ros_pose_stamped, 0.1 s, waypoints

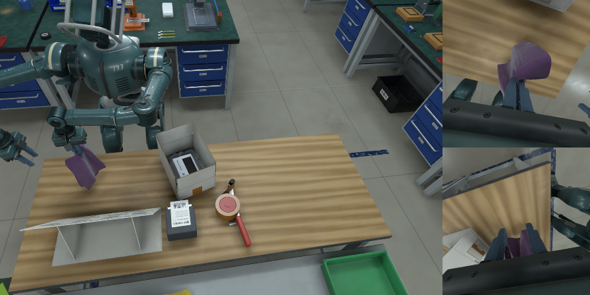R 425 -285 171, -5 32 -94, -99 -10 2, 37. L 408 -87 210, 0 0 -100, 20 -98 0, 3. Base. Camera 1103 461 1167, -61 4 -79, -1 100 5
right_pose: {position: {x: 0.4248, y: -0.2854, z: 0.1711}, orientation: {x: -0.730, y: 0.663, z: 0.130, w: 0.104}}
right_gripper: {position: 0.0374}
left_pose: {position: {x: 0.4084, y: -0.0865, z: 0.2102}, orientation: {x: 0.995, y: 0.101, z: -0.001, w: 0.001}}
left_gripper: {position: 0.0033}
base: {forward: 0.0000, left: 0.0000, turn_left: 0.000}

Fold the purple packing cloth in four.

right_pose: {position: {x: 0.4248, y: -0.2856, z: 0.1710}, orientation: {x: -0.730, y: 0.662, z: 0.130, w: 0.104}}
left_pose: {position: {x: 0.4133, y: -0.0989, z: 0.2125}, orientation: {x: 0.995, y: 0.099, z: -0.001, w: 0.002}}
left_gripper: {position: 0.0000}
base: {forward: 0.0000, left: -0.0002, turn_left: 0.000}
